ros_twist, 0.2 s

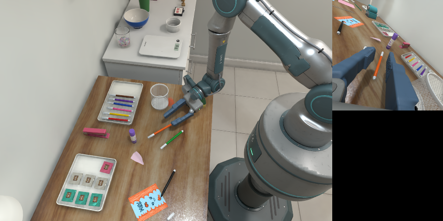R 522 -62 75, 70 64 -30, 70 -69 18, 32. Camera 437 478 867, 10 -58 -81, -99 -16 0

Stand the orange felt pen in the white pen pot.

twist: {linear: {x: 0.014, y: 0.016, z: -0.097}, angular: {x: 0.08, y: 0.05, z: -0.06}}
gripper: {position: 0.032}
